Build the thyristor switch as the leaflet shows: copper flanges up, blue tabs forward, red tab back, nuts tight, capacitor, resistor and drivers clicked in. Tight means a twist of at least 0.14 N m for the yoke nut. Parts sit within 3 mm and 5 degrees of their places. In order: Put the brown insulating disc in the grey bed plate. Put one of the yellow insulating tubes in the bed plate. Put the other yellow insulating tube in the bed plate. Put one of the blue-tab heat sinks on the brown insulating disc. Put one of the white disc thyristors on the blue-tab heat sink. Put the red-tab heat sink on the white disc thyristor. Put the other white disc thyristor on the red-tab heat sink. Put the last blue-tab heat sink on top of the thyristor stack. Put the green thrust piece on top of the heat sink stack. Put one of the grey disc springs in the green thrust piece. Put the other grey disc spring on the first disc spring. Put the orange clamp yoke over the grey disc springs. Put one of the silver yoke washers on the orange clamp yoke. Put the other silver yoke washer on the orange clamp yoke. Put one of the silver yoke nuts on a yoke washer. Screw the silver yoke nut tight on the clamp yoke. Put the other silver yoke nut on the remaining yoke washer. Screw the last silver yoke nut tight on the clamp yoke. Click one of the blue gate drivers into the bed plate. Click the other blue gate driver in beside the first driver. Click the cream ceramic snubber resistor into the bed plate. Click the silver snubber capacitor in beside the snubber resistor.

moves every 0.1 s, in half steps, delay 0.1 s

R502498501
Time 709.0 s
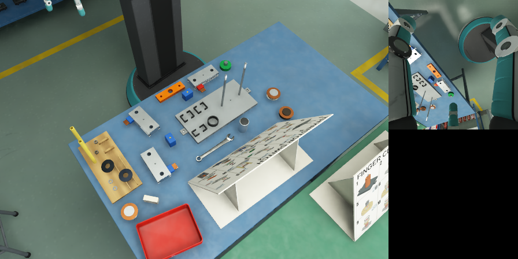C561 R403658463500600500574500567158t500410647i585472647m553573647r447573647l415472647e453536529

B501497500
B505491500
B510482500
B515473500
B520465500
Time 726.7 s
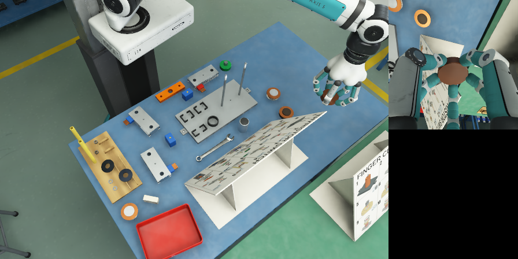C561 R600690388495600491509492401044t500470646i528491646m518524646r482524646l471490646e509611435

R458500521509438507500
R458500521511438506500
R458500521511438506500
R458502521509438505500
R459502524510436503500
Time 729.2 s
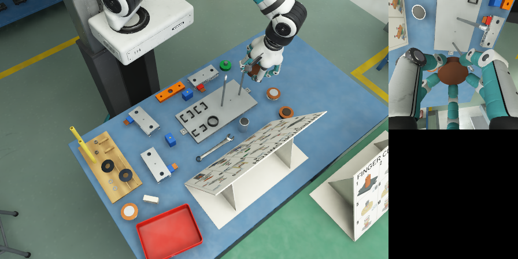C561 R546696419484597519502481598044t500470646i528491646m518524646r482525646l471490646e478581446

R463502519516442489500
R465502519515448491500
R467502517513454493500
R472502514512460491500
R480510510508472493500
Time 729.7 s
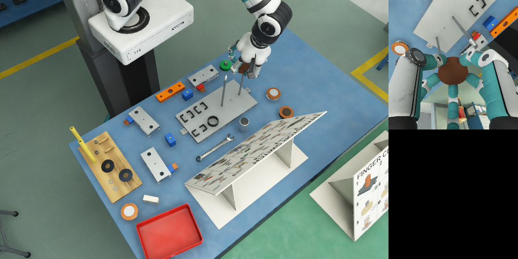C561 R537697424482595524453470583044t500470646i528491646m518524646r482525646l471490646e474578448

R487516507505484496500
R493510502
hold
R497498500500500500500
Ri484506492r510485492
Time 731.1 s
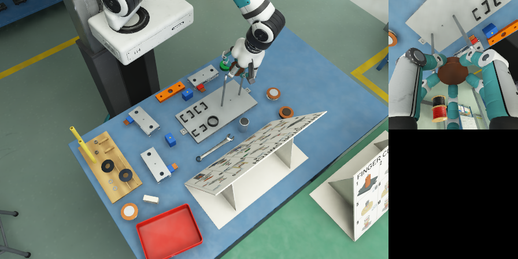C561 R535705425481595525443468576044t500470646i528491646m518524646r482524646l471490646e478581445

R497564500
R497564500
R497564500
R497564500
R497564500
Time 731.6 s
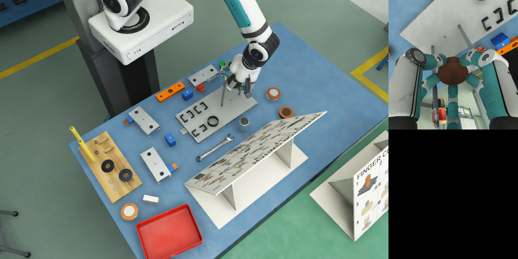C561 R535723425481595525443468576044t500470646i528491646m518524646r482524646l471490646e488588440

R497562500
R497560500
R498556499
R498544499
R497528500
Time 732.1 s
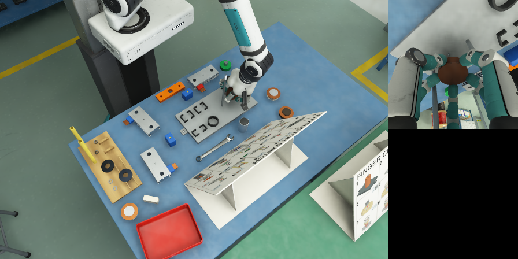C561 R535739425481595525443468576044t500470646i528491646m518524646r482524646l471490646e496596436

R497512500
R497502500
Rl518505491
hold
R497498500
R496498502
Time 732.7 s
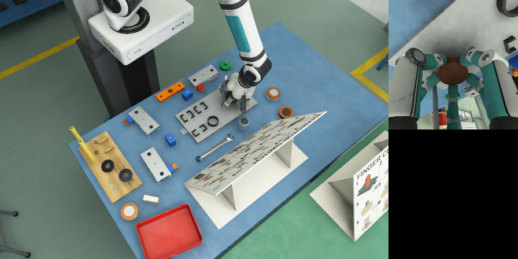C561 R535743425481595525443468576044t500470646i528491646m518524646r482524646l471490646e498598435

R496500502
R497504500
R497506500
R497506500
R497506500
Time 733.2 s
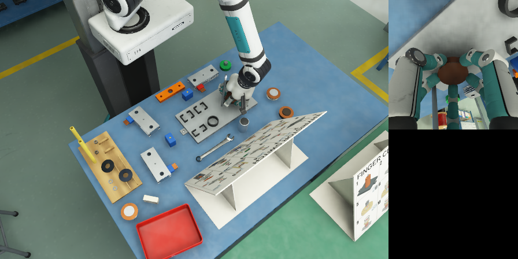C561 R535745425481595525443468576044t500470646i528491646m518524646r482524646l471490646e499599434

R498506499
R498506499
R497506500
R497506500
hold
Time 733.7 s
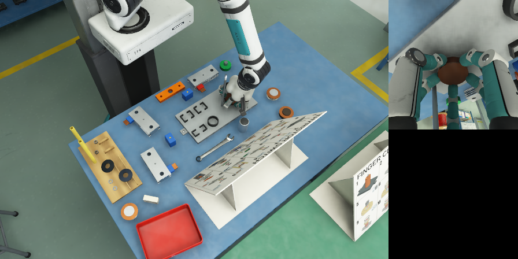C561 R535747425481595525443469576044t500471646i528491646m518525646r482525646l471490646e500600434

R497498500
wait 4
Ri483505492r510485493
R496498502t500506498i491502497m495492497r505492497l509502497
Rt500501500i500501500m500499500r500499500l501500500
Rt500499500i501500500m500501500r500501500l499500500
Rm500501500
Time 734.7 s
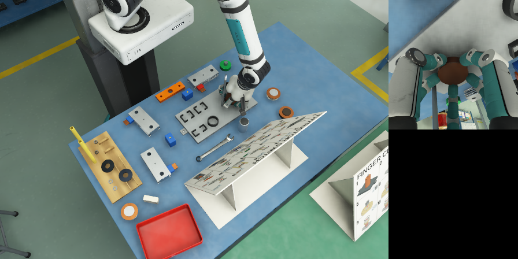C561 R535747425481595525443469576045t500470647i529491647m518525647r481525647l471490646e500600434

Rt500499499i500500499m500500499r500500499l500500499
Rt500498500i501500500m501500500l499499500
Rt500496500i503499499m502502499r498502499l497499499
Rt500495501i504499500l497499500
Ri502499500r498502500l498499500
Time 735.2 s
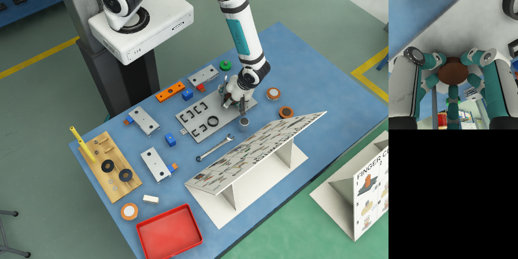C561 R535747425481595525443469576049t500468646i531491646m520527647r480527646l469490646e500600434

Rt500495500r499500500l501500500
Rt500496500l501500500
R498498499t500496501r501500500
hold
R497496500
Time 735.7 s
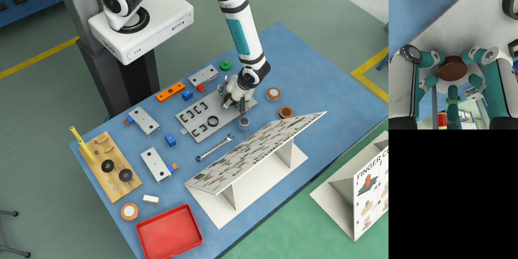C561 R535747425481595525443469576054t500465646i533490646m521529646r479528646l468489646e499600434

R497496500
R497496500
R497494500
R497492500t500501500i501500500
Rm500500501r499500501l499500501
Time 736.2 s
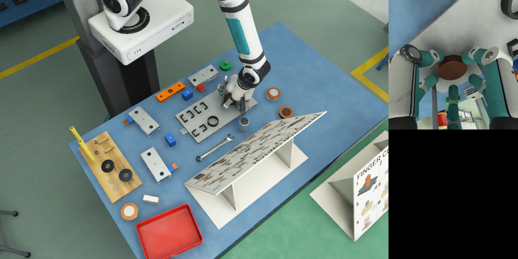C561 R535746425481595525443468576055t500463647i533490646m521529646r480528646l468489646e499599434

R497496500
Ri501499500l499500501
Rl499500500
hold
R498486499
R498466499
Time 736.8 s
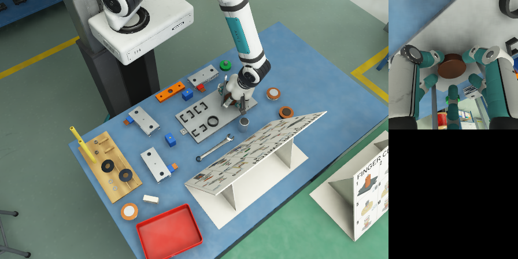C561 R535744425481595525443468576055t500464647i534489646m521529647r479529647l466489646e498599435

R497442500
R497420500
R497404500
R497398500
R497398500
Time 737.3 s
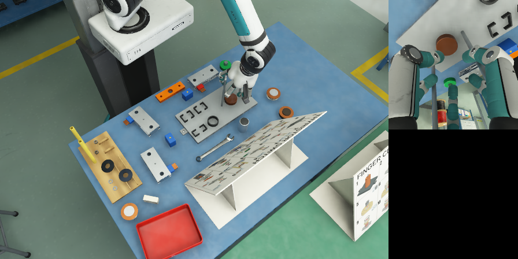C561 R535722425482595525443469576055t500464647i534489646m521529647r479529647l466489646e486587441

R497398500
R497402500
R498408499
R498422499
R497440500
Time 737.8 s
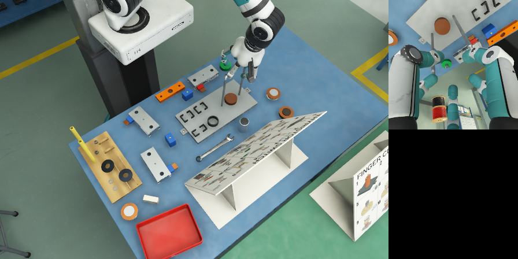C561 R535699425482595525443469576055t500464647i534489646m521529647r479529647l466489646e475579447

R497462500
hold
hold
hold
R497498500
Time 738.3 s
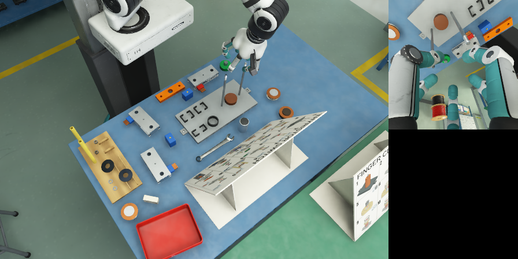C561 R535692425481595525443469576055t500464647i534489646m521529647r479529647l466489646e471577449

B497499500
B488495500
B475489500
B462484499
B453480499
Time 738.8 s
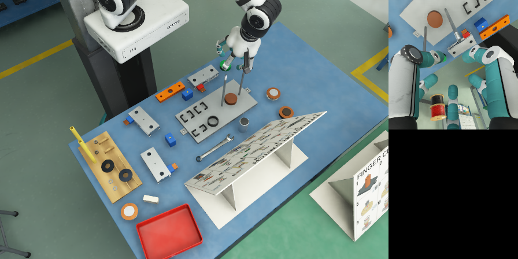C561 R525692429481595525443468576055t500464647i534489646m521529647r479529647l466489646e460577454

B447478500
B445478500
B447478499
B453480499
B461484500
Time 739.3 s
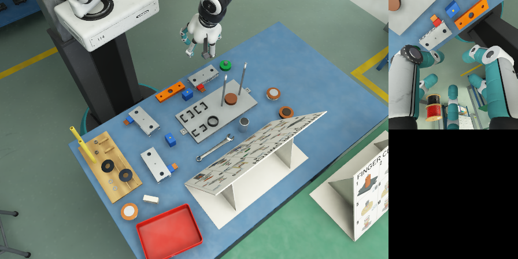C561 R496692443481595525443469576055t500464647i534489646m521529647r479529647l466489646e433577467

B472489500
B485494500
hold
hold
hold
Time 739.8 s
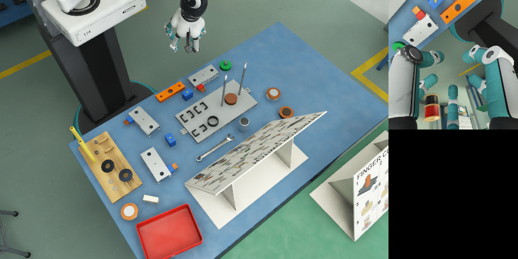C561 R489692446481595525443469576055t500464647i534489646m521529647r479529647l466489646e425577470

hold
hold
hold
hold
hold
R486490489497504500500t500503500i497501500m498497500r503497500l503501500
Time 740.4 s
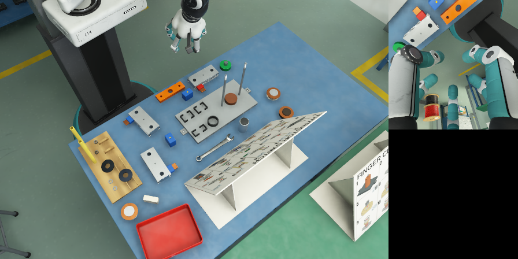C561 R489692446481595525443468576055t500464647i534489646m521529647r479529647l466489646e425577470

R471486475496510502500t500507500i494502500m496494500r505494500l506502500
R453492453493520502500t500510500i491503500m494492500r506492500l509503500
R437504434489528501500t500511500i489504500m494491500r506491500l511503500
R425510424487532500500t500505500i496502500m496495500r503495500l504501500
R418512416486534502500t500504500i495502500m497496500r503496500l505502500
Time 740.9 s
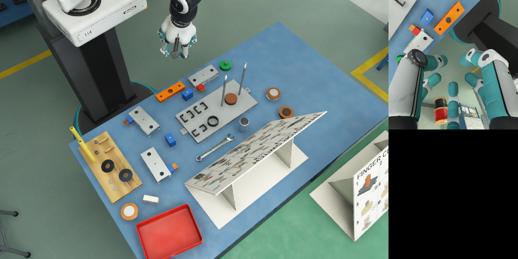C561 R478692434484596522458473587034t500475647i525492647m515520647r485520647l475492647e418575469

R416514412488536503500t500503499i496501499m497496498r503496498l503501499
R416514412488536503500t500509496i488504495m493490494r508490494l512504495
R415514414486536502500t500501500i498500500m500499500r501500500l502501500
R413514413486538502500t500502499i496501498m497497498r503497498l504501498
R413514413487538500500t500496502i504499503m503505503r496505503l496499503
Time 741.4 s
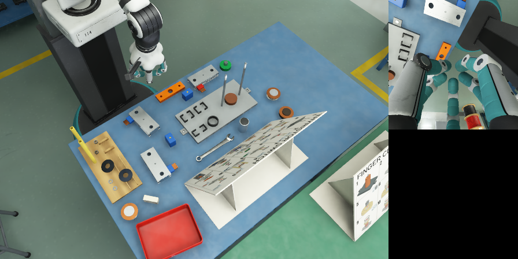C561 R455696410489598516491483598020t500481645i518494645m510514645r490514644l483494645e411574465

R416514412487536500500i503499502l497499502
R416512412487536500500
R416512412487538500500
R416514412488538499500
R416514412488538499500
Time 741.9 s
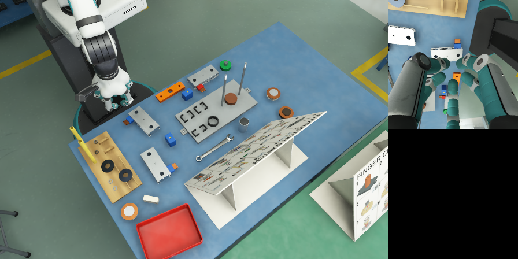C561 R432700386495599509527493596027t500478646i521493647m512518647r487518646l480493647e406577455

R419514415490536497500
R423514420490534497500
R433512430491530498500
R446512446494524498500
R465514463494516498500
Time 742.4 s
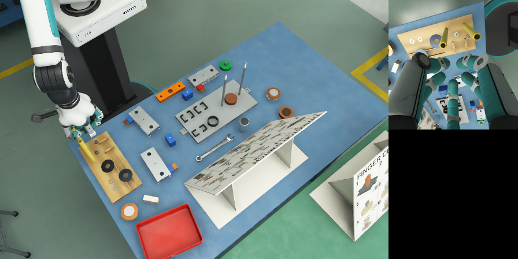C561 R412704364499600502556499583028t500478646i521493647m513518647r487518647l479493647e401582443

R480516480496510499500
R491510493
hold
hold
hold
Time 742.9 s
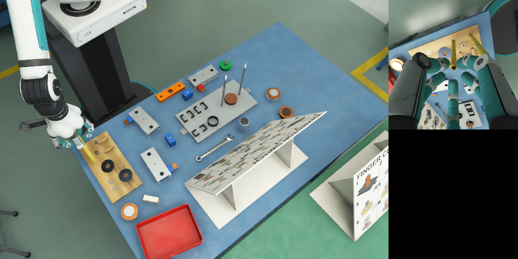C561 R408707360500600500561500579028t500478646i521493647m513518647r487518647l479493647e400583441

hold
hold
R500498503
hold
R500498503
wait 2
R499518502
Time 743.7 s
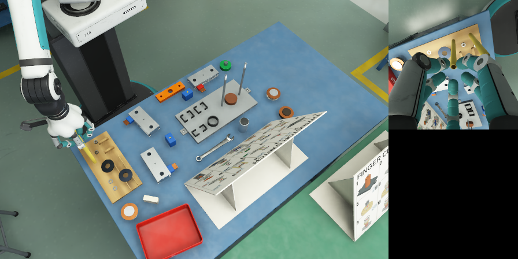C561 R409707360500600500561500579028t500478646i521493647m513518647r487518647l479493647e400583441

R498538503
R498552503
R499554502
R499546502
R500532503
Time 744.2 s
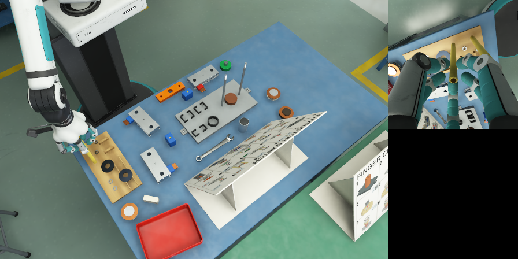C561 R409719360500600500561500579028t500478646i521493647m513518647r487518647l479493647e401588434

R499516504
hold
R499498502
Rt500501500i498501500m499499500r501499500l502501500
Rt500505500i495502500m497496500r503496500l505502500
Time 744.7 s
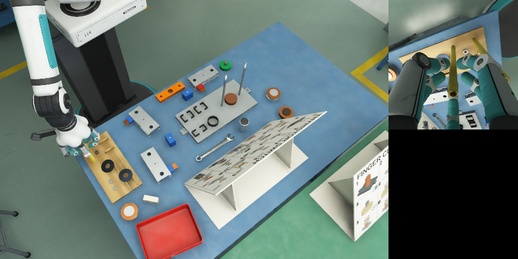C561 R409722360500600500561500579028t500478646i521493647m513518647r487518647l479493647e401589433

hold
Rt500505500i495502500m497496500r503496500l505502500
Rt500505500i494502500m497495500r503496500l505502500
Rt500504500i495502500m497496500r503496500l505502500
Rt500505500i494502500m497495500r503496500l506502500
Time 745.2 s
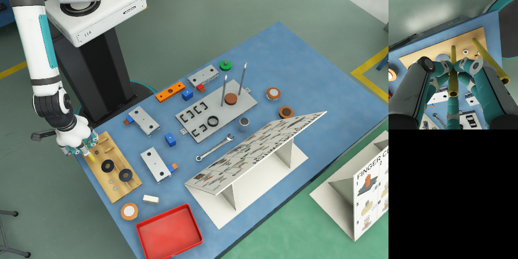C561 R409722360500600500561500579013t500486646i513496647m508512647r491512647l486496647e401589433

Rt500505500i494502499m497495499r503495499l506502499
Rt500505500i498500499m499499499r502497499l501500499
Rt500503497i492502495m496494495r504494496l508502495
Rt500509494i484505490m490487490r509487491l516505490
Rt500514490i477508484m486480485r514481485l524507484
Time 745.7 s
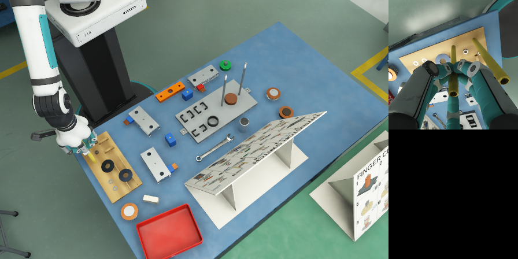C561 R409722360500600500561500579009t500488647i511496647m507511647r492510647l488496647e401589433

Rt500515490i477508483m486480484r514481484l524508483
Rm487481485l523509484
Rt500514491i478509484r513482485
hold
hold
R499476502
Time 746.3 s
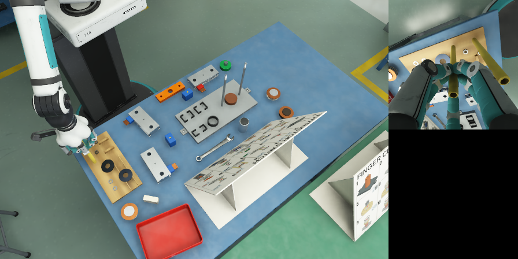C561 R409722360500600500561500579007t500489646i510496647m506510646r493510646l489496647e401589433

R499454502
R500442503m488480485r512481485l522510484
R504444505500502500500
R522452514500506500500
R545458527500510500500
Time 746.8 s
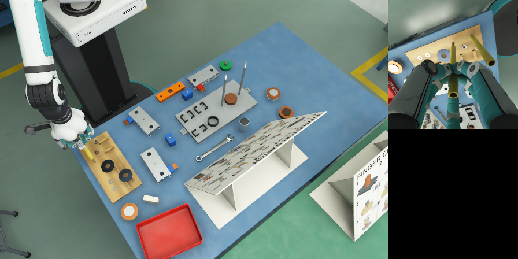C561 R409711360500600500561500579007t500489646i510496647m506510646r493510646l489496647e400584439

R571460539500514500500
R588460550501518498500
R596462556501520498500
R600460557500522500500
R602460558500522500500i479510485l522511484
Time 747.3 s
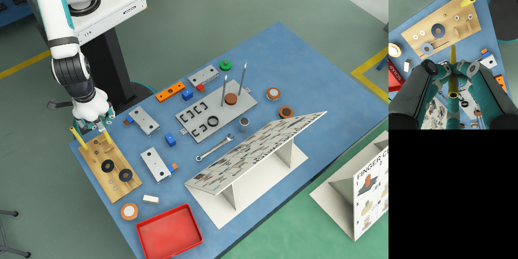C561 R432699373500600500574500568007t500489646i510496647m507510646r493510646l489496647e407577453

R600458557501520498500
R600458557501520498500
R601460555501522498500
R601460555501522498500
R598460556501520498500i479510484r512480484l523508484
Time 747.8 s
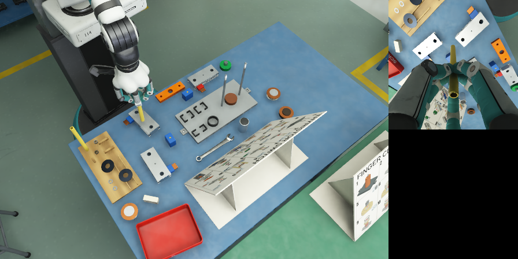C561 R460689388499600499586501551007t500489645i510496647m507510647r493510646l489498647e412575463

R598458556501520498500
R601458555500522497500
R601460555501522498500
R598460556501520498500
R598460556501520498500
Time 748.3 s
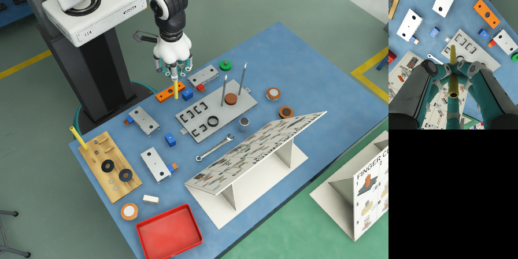C561 R486679402500600499594501535007t500489646i510496647m507510647r493510646l489497647e417575466

R598458556501522498500
R598460556501522498500
R598460556501520496500
R600460554500520497500
R597464555501522498500
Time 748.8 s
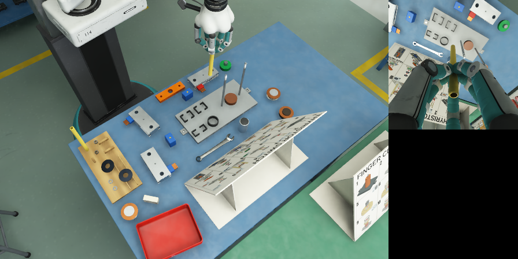C561 R517667419500600499599500513007t500489646i510496647m507510647r493510646l489497647e432580467

R595476553501520498500i479511484m489480484l523508484
R588492550501518498500
R568516540501514498500
R546536525501510498500
R522538514500506497500
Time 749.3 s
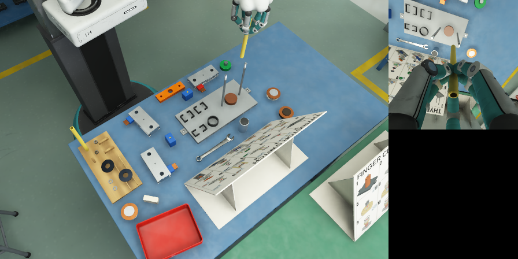C561 R541666432500600499600500496007t500489646i511497647m507510646r493509646l489496647e447589467

R506532505
R499516502
hold
hold
hold
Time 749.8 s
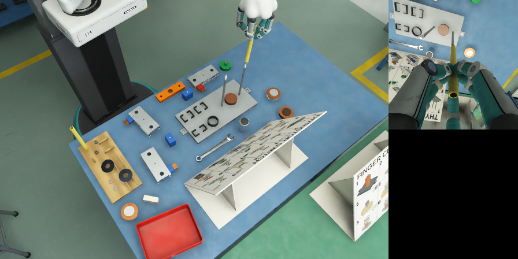C561 R544672433501600499600499494007t500489646i511497647m507510646r493509646l489496647e448590468

Rt500513492m489480485l522510484
R496498499
R493498499
R493496499
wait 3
R496498499
R496500499
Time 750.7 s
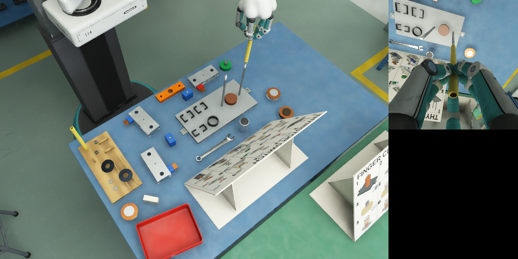C561 R543672433501600499600499494007t500489646i511497647m507509646r493509646l489498647e448590468

R497502498500502500500
R498506499i478509484r513481483l523508484
R497508500
R496508502
R497508500
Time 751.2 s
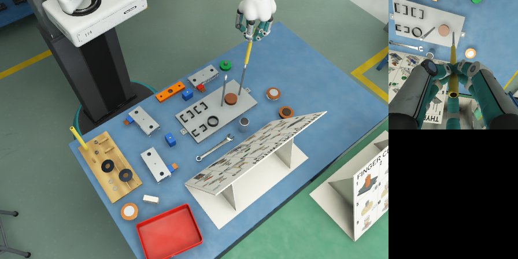C561 R543674433501600499600499493007t500489646i511497647m507509646r493510646l489497647e448590467

R497510500
R496508499
hold
hold
hold
R497520500
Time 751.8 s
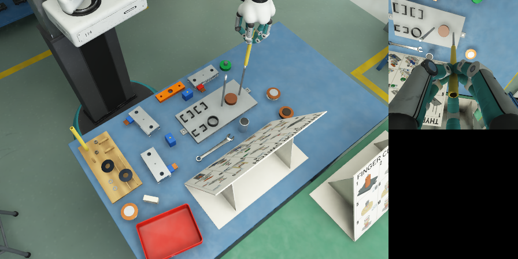C561 R543676433501600499600499494007t500489646i511497647m507509646r493510646l489497647e449591467

R497544500
R497558500
R497566500
R497570500
R496568502
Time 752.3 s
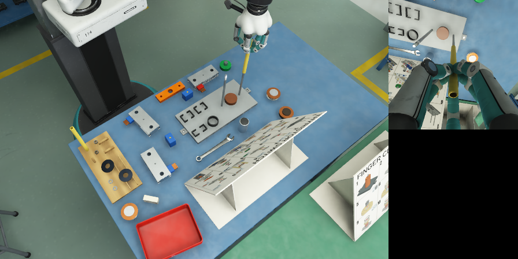C561 R543690433500600499600500494007t500489646i511497647m507509646r493510646l489497647e452594466

R494568501
R496568499m488481486r513481485
R497570500
R497568500
R497560500
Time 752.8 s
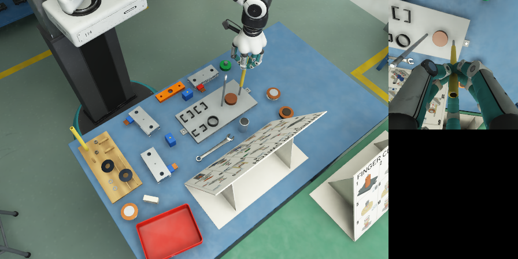C561 R543710433500600499600500494007t500489646i511497647m507510646r493510646l489497647e458601464

R496548499
R497534500
R497520500
R497506500
hold
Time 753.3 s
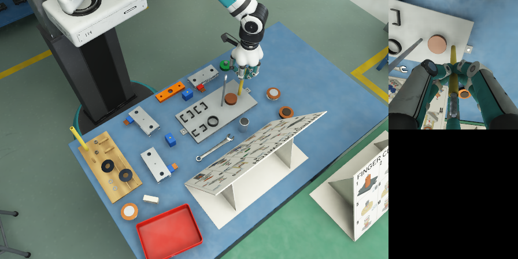C561 R543721433501600499600499494007t500489646i511497647m507510647r493510646l489497647e461604463

Ri479511484m488480485r512480485
R497498500
Rt500510494i484508489m491484490r509485489l517507489
Rt500503498i494503497m497494497r504495497l506502497
Rt500499500i500499500m500501500r500501500l499500500
Ri500499500
Ri500500499m500501499r500500499
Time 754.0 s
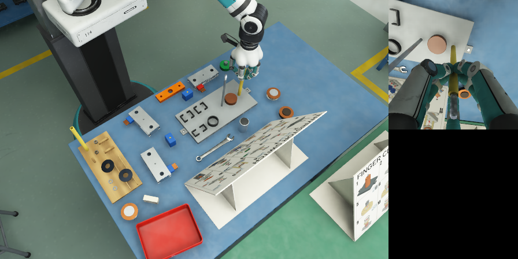C561 R543721433501600499600499494011t500487646i512496647m508512647r492512647l487496647e461604463

Rt500499499i501500499m501500499r500500499l500500499
Rt500497499i503499499m502502499r499502499l498499499
Rt500492500i508497499m505505500r496506500l492497499
Rt500492501i509497500m505506500r495507500l491497500
Rt500495501i506498500m503504500r496504500l494498500
Rr498501501
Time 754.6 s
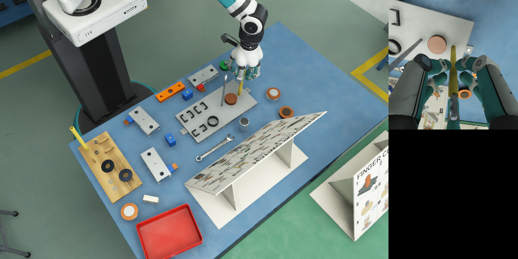C561 R543721433501600499600499494024t500480646i519494646m512516646r488517646l481494646e461604463

hold
hold
R497476500
R497452500
R497434500
R496426499t500499500m501501500r500501499
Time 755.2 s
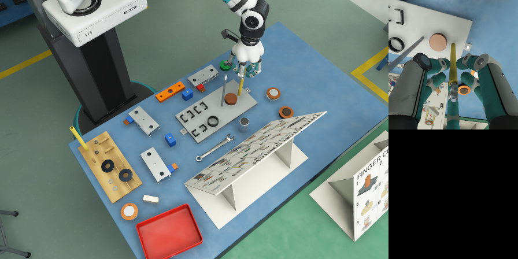C561 R543712433501600499600499494026t500479646i521493646m512517646r487517647l480494646e458600464

R492416497
R485412493500502500500
R459416484500508500500r500501500
R432426473500512500500
R408446462500516500500
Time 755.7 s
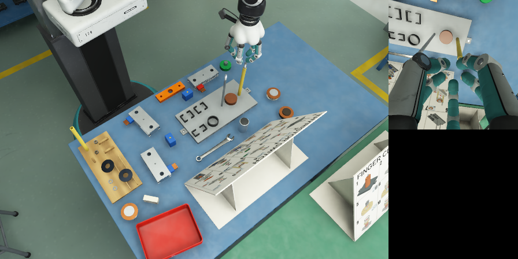C561 R535690429501600499599499488028t500478646i521493646m513518646r487518646l480494646e446589466

R393470455502520501500
R385490452502522501500
R385504452502522501500
R384510454502522501500
R385514452499520502500
